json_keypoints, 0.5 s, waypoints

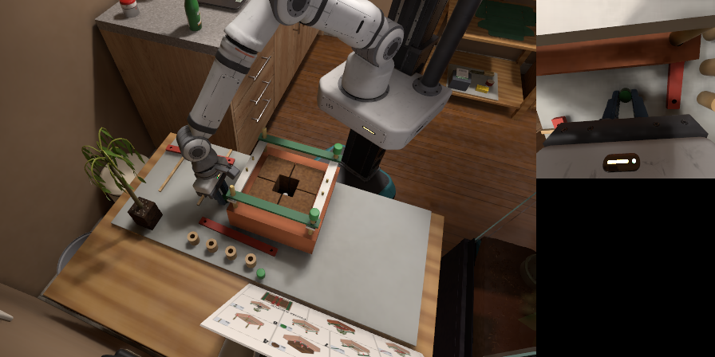R 629 -50 29, -9 19 -98, 91 41 0, 21. Camera 857 387 797, -39 -42 -82, -72 70 -1
{"arm": {"points": [639.4, -73.3, 146.5, 609.9, -58.5, 29.3, 647.2, -42.0, 29.1]}}

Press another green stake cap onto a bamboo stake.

{"arm": {"points": [643.2, -53.6, 335.3, 623.3, -34.7, 218.1, 641.6, -26.5, 218.0]}}
